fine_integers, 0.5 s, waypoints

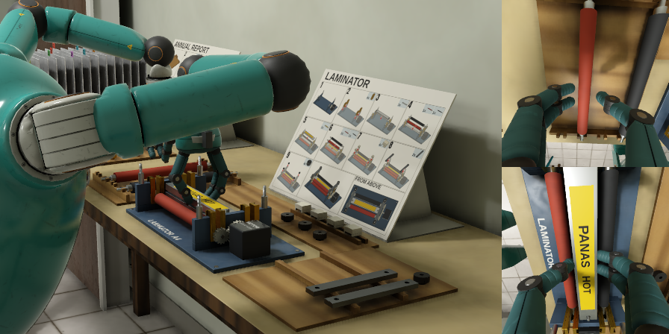R 410 16 865, 0 0 -100, 100 0 0, 29, tips 0 -23 145, 12 23 146, -12 23 146. L 482 361 870, 0 0 -100, 0 -100 0, 31, tips 0 25 146, 12 -23 146, -12 -23 147. Base. Camera -275 -1378 1308, 48 84 -24, 87 -50 0
40981,1641,86498,22223,22163,-59,2893,0,-2312,14543,1151,2295,14616,-1152,2286,14623,48187,36127,86982,31414,-78,-26,3069,0,2465,14554,1152,-2313,14636,-1152,-2314,14656,0,0,0

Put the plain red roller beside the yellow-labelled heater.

40978,1650,86648,22224,22164,-64,1412,0,-1088,14141,1152,1329,14339,-1152,1234,14314,48286,36300,83582,31425,-295,28,3023,0,2461,14560,1152,-2145,14634,-1151,-2324,14651,-5,19,1
